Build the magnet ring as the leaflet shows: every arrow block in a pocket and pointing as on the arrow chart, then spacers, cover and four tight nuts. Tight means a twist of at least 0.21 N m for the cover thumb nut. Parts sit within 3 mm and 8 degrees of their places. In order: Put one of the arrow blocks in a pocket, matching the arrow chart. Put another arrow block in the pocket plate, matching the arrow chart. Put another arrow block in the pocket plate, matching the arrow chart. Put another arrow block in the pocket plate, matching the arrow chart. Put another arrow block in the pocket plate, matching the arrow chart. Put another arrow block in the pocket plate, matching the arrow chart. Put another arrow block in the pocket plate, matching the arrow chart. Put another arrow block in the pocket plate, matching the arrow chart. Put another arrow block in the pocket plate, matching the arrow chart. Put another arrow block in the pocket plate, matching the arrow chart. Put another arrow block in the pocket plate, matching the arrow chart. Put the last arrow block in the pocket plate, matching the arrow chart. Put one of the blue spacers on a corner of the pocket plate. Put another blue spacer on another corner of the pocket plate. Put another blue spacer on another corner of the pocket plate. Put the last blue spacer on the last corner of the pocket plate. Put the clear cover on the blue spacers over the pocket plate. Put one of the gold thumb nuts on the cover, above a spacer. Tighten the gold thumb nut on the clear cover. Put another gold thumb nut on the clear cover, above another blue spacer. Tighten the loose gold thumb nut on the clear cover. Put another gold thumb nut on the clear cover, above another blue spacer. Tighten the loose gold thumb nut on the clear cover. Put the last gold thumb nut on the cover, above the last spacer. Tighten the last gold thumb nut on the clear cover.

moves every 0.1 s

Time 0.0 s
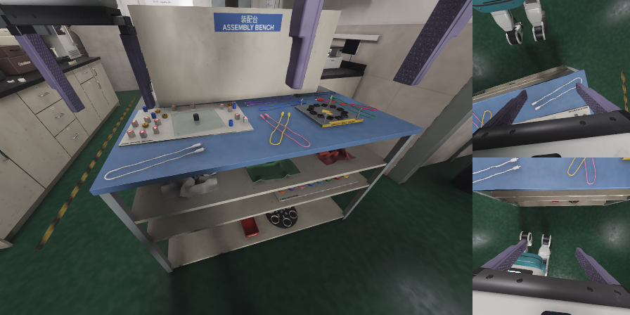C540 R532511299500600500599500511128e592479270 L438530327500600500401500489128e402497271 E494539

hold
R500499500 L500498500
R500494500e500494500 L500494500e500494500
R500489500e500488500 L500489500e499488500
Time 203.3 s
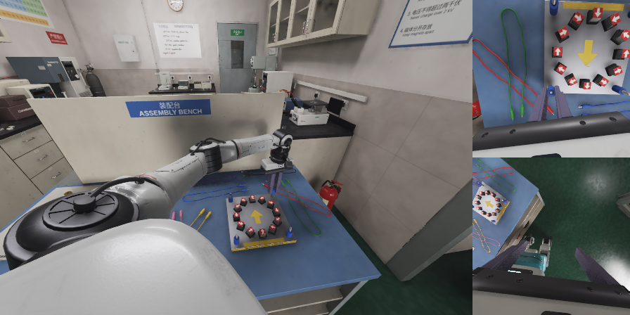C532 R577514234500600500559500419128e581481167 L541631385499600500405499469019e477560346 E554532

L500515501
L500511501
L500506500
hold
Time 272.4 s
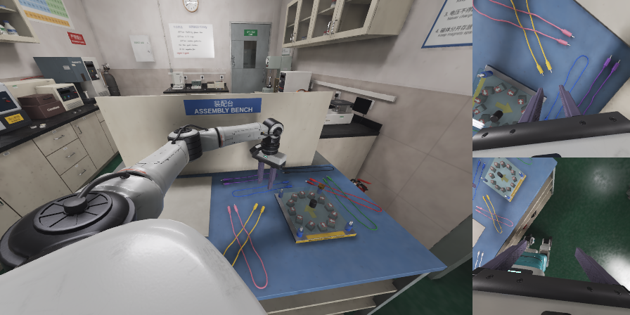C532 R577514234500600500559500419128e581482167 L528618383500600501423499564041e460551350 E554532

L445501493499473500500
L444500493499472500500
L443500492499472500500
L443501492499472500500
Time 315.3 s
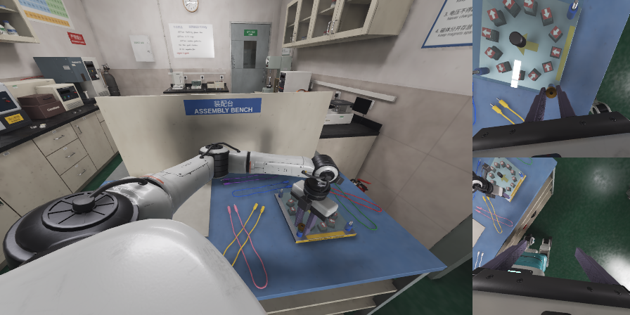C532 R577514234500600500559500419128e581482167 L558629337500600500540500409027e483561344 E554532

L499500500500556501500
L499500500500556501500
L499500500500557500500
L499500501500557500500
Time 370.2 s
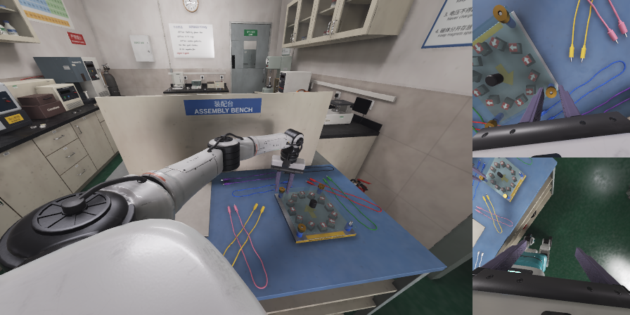C532 R577514234500600500559500419128e581482167 L552630385500600500404500527038e491554343 E554532

L500500499500446500500
L500500499500445500500
L500500500501445500500
L500500500501446500500
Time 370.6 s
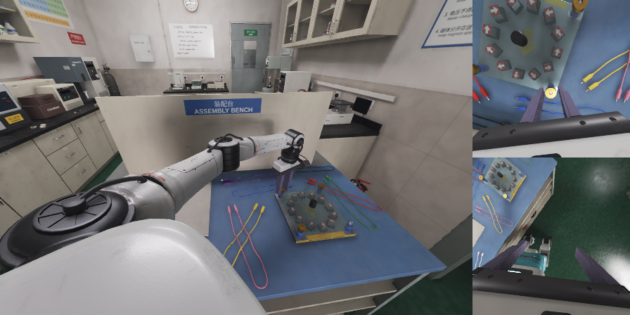C532 R577514234500600500559500419128e581482167 L552630385499600500421500438038e490554343 E554532

L500499500500446500500
L500499501500445499500
L500500501501445499500
L500500500500446500500e500506498
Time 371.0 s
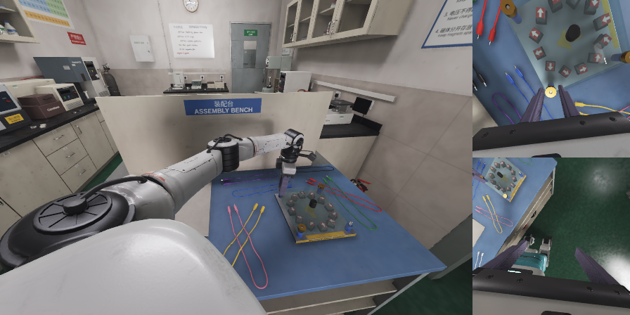C532 R577514234500600500559500419128e581482167 L552629385500600501493501400038e490555343 E554532

L500500500500446500500
L500501500500445500500
L500500500501445500500
L500499500500446500500
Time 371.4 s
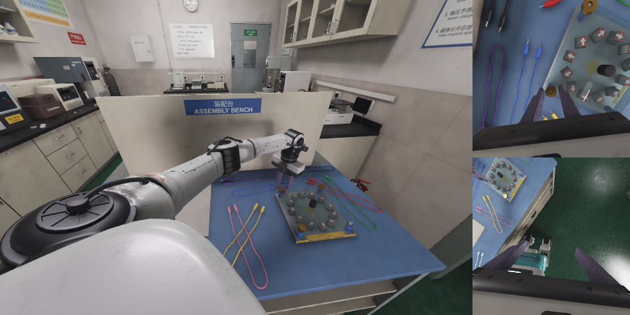C532 R577514234500600500559500419128e581481167 L552629385499600500569501428038e491556342 E554532

L500500500500446500500
L500500500501445500500
L500500500501445500500
L500500500500446500500
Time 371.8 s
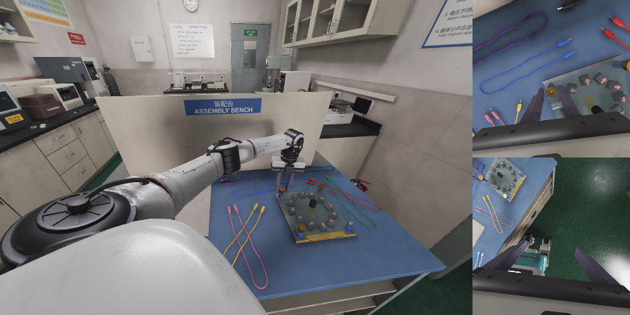C532 R577514234500600500559500419128e581481167 L552629385500600500600500503038e490557342 E554532

L500500500500446500500
L500500500500445500500
L500500500500445500500
L500500500500446500500
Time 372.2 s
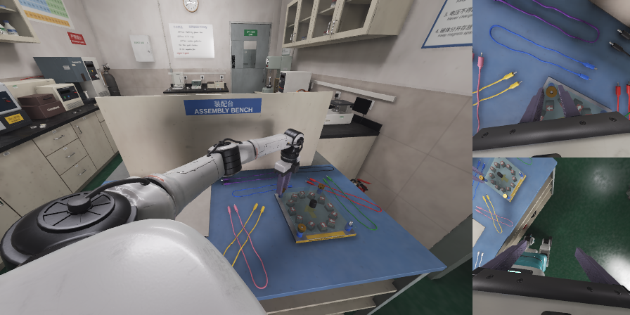C532 R577514234500600500559500419128e581481167 L552629385500600500565500576038e491558342 E554532

L500500500501446500500
L500500500501445500500
L500500500500458500462
L500500500500480500500
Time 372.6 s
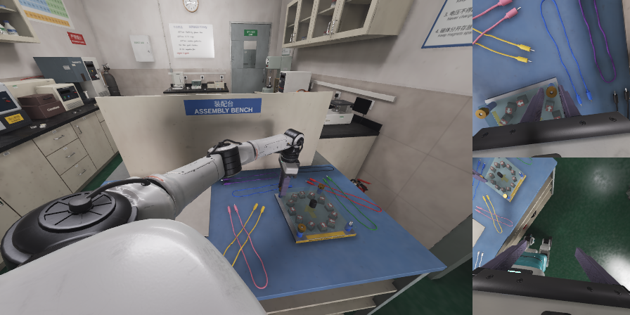C532 R577514234500600500559500419128e581481167 L552629385499600500502500600038e491558342 E554532

hold
hold
hold
hold
L500500499499514500500
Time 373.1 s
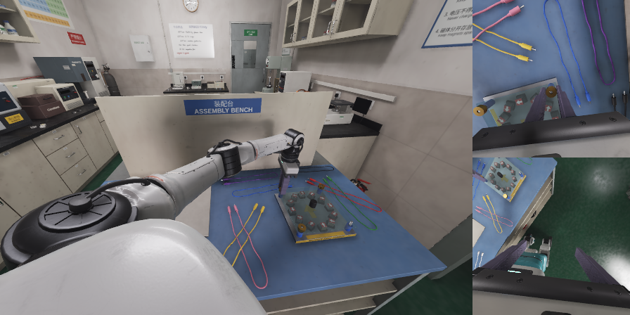C532 R577514234500600500559500419128e581481167 L552629385499600501500499600027e491558342 E554532

L500500499499537500500
L500500499500552500500
L500500499500557500500
L500500499500558500500
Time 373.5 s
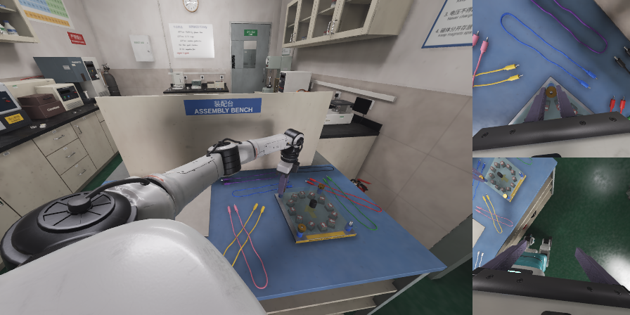C532 R577514234500600500559500419128e581482167 L552629385500600500564500577027e491558342 E554532

L500500499499559501500
L500500499499559501500
L499500499500558500500
L499500499500558500500
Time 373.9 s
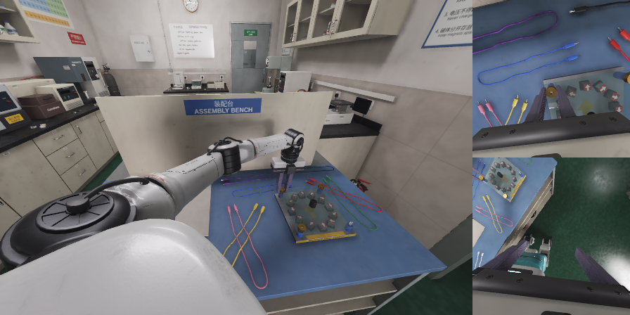C532 R577514234500600500559500419128e581481167 L552629385500600501600500498027e490557342 E554532

L499500499499558500500
L500500499499558501500
L500500499500558501500
L499500499500558500500
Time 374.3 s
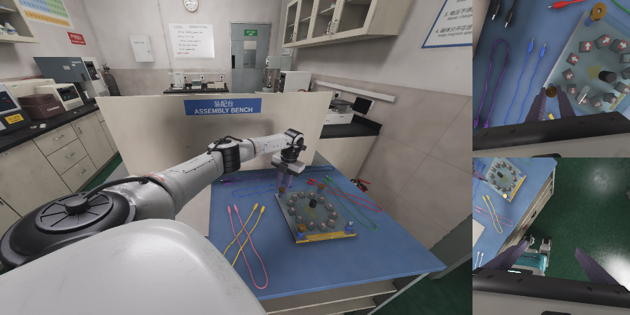C532 R577514234500600500559500419128e581481167 L552629385500600500561500421027e490556342 E554532

L499500499500558501500
L499500499499558501500
L499500499499558501500
L499500499500558501500
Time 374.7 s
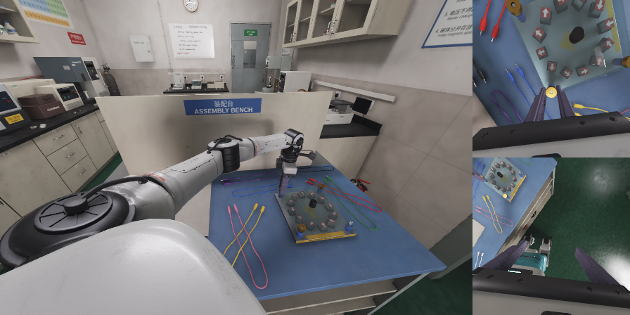C532 R577514234500600500559500419128e581482167 L552629385500600500478500403027e490555343 E554532

L499500499500558501500
L499500499499558501500
L500500499499559500500
L500500498499559500500
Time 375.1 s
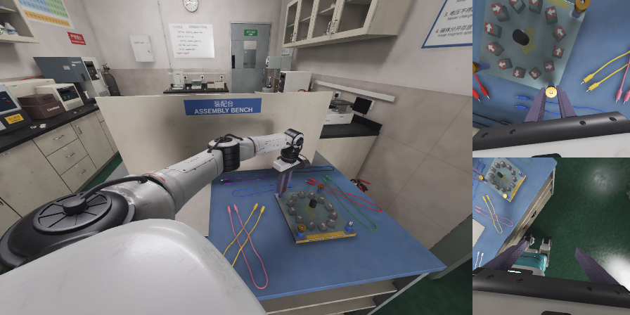C532 R577514234500600500559500419128e581481167 L552629385500600500411500455027e490555343 E554532

L500500499500559500500
L499500500500559501500
L499500500500560501500
L500500500500549500500
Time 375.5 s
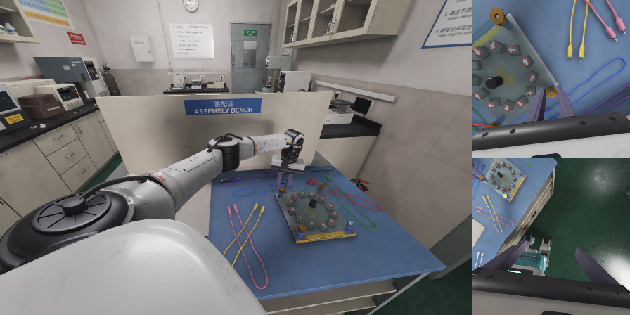C532 R577514234500600500559500419128e581482167 L552630385500600500409500541028e490554343 E554532

L500500500500531500500
L500500500500516500500
hold
hold
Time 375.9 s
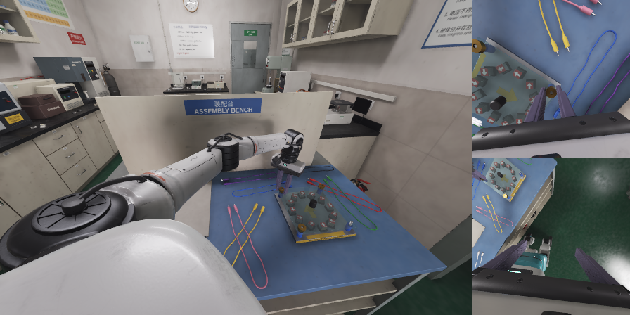C532 R577514234500600500559500419128e581481167 L552630385500600500425500566027e490554343 E554532

L500500500500500500515
L500500500500500500510
hold
hold
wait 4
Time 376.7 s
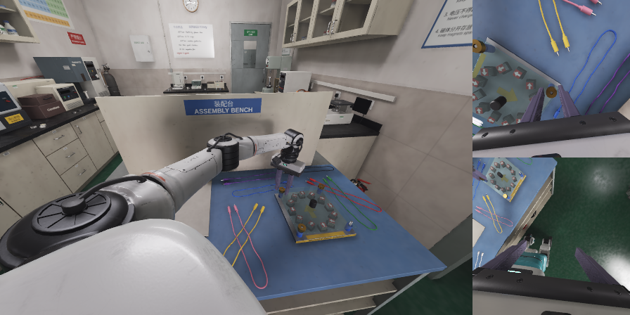C532 R577514234500600500559500419128e581481167 L552630385500600500425500566037e490554343 E554532

L500500500500498500500
L500500500500487500500
L500500500500475500500
L500500500500469500500
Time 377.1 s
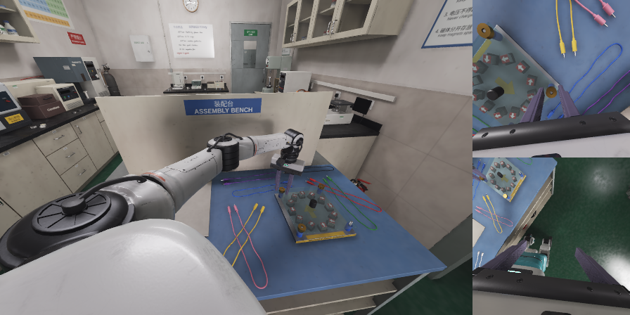C532 R577514234500600500559500419128e581481167 L552629385500600500413500550037e490554343 E554532

L500500500500470500463
L500500500500482500500
L500500500500494500500
hold
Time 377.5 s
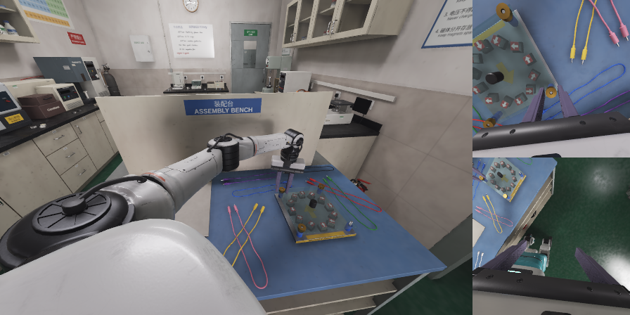C532 R577514234500600500559500419128e581481167 L552629385500600500403500523027e490554343 E554532

hold
hold
L500500500500501500500
L500500500500507500500
L500500500500514500500
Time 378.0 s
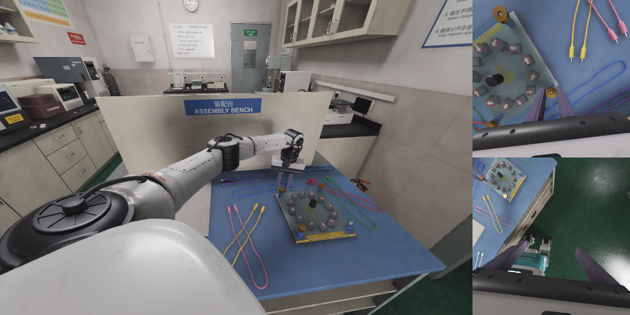C532 R577514234500600500559500419128e581481167 L552629385500600500404500530027e490554343 E554532

L500500500500517500500
L500500500500517500500
L500500500500512501500
hold
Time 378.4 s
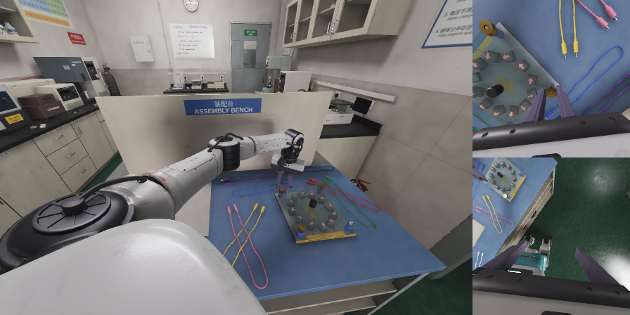C532 R577514234500600500559500419128e581482167 L552629385499600500411499547027e491554343 E554532

hold
L500500500500501500514
L500500500500501500510
hold
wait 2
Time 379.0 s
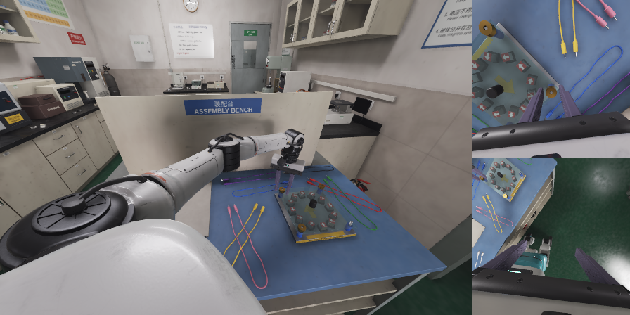C532 R577514234500600500559500419128e581481167 L552629385499600500412499547037e491554343 E554532

hold
L500499500
L500492500
L498485500500499500503
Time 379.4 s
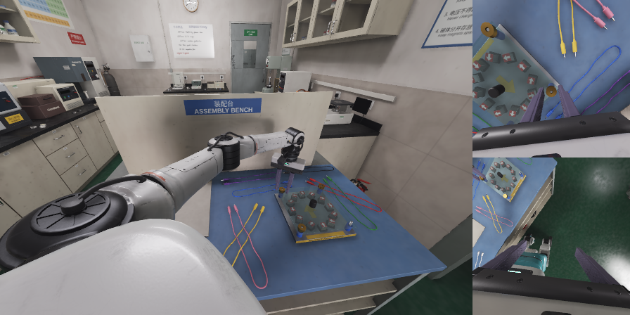C532 R577514234500600500559500419128e581482167 L552627385499600500412499547037e491553343 E554532

L491478500500496500500
L480476500500491500500
L463485500500484500500
L449495499500478500500
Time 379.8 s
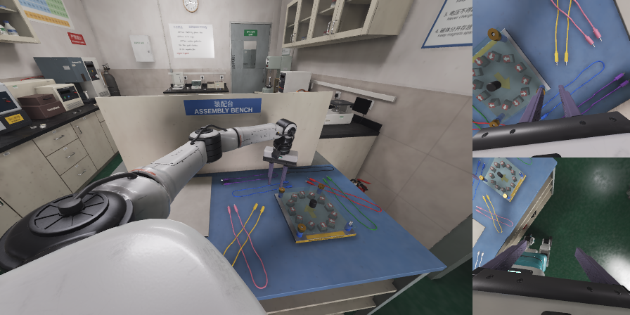C532 R577514234500600500559500419128e581482167 L540619385499600501405499530040e478550348 E554532

L441500499499474499500
L439501499499472499500
L438501499499472500500
L438500499499472500500
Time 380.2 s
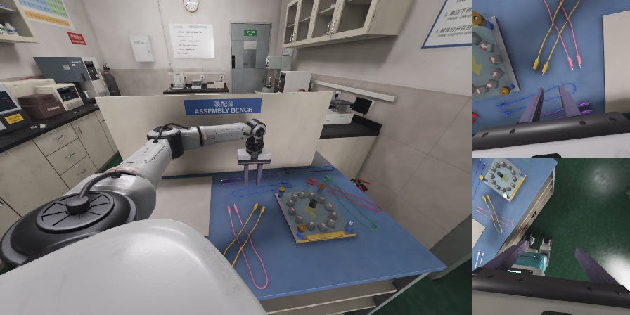C532 R577514234500600500559500419128e581482167 L513619385500600501401500489040e450549349 E554532

L438500499498472500500
L438501499498472500500
L438501499499472500500
L438500500500472501500
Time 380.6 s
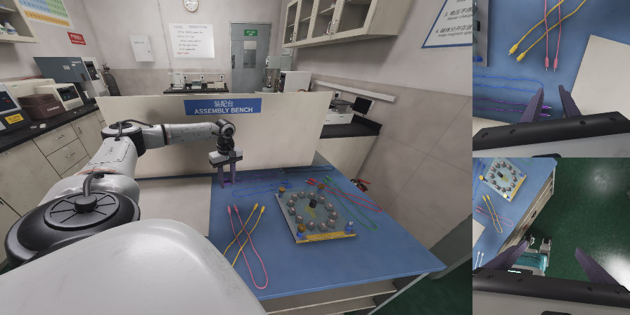C532 R577514234500600500559500419128e581482167 L485620384500600500414501448040e426545343 E554532

L439500499499473501500
L439500499499473500500
L439500499500472500500
L438500499500472500500
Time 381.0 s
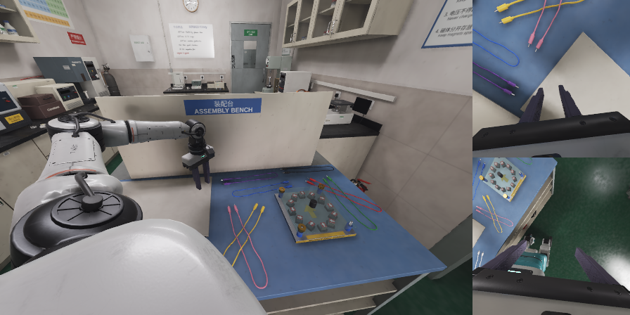C532 R577514234500600500559500419128e581482167 L462620384500600500439500420040e409537332 E554532

L439500500499473500500
L439500500499473500500
L439501500500473500500e481489476
L438500499500473500500e483492477
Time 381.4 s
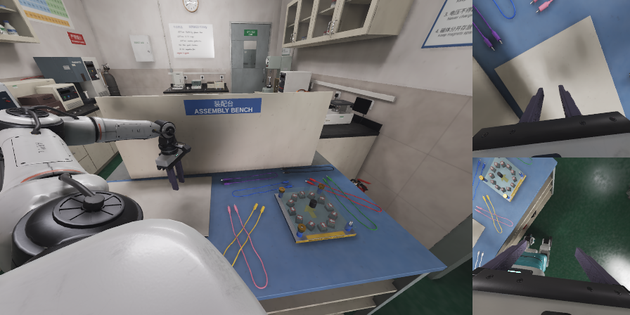C532 R577514234500600500559500419128e581482167 L431620384501600500483500402040e399530321 E554532

L439500499500472500500e487493481
L439500500500472501500e490495484
L439500500500473501500
L438500499500473501500
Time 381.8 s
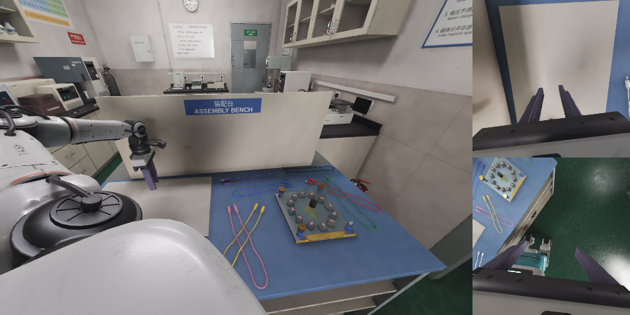C532 R577514234500600500559500419128e581482167 L404620383501600500525500403040e394527314 E554532

L438500499500473501500
L439500499500473500500
L441502500500473500500
L445505500500475501500
